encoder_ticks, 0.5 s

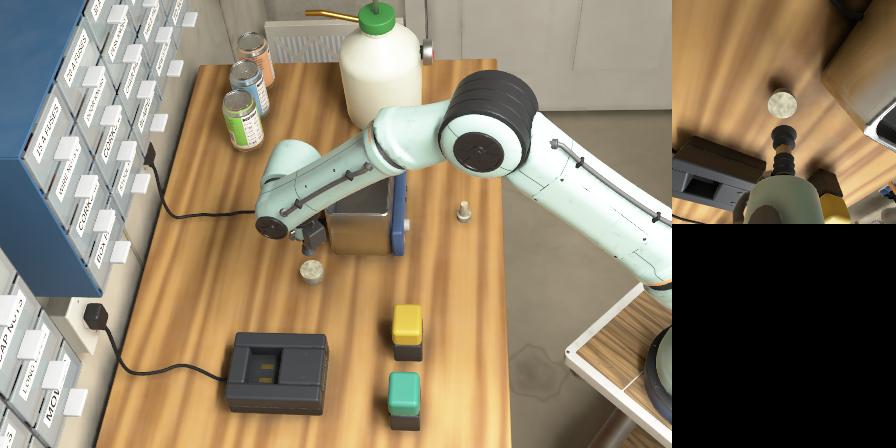R joints 64 49 7 84 -7 47 -142, 529 -644 986, 0 0 -100, -100 4 0, 40. Camera 944 117 2136, -33 -53 -78, -76 64 -11
2776,2600,2133,3009,1965,2586,431,40

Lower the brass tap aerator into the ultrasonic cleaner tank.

2775,2637,2131,3006,1959,2552,435,0
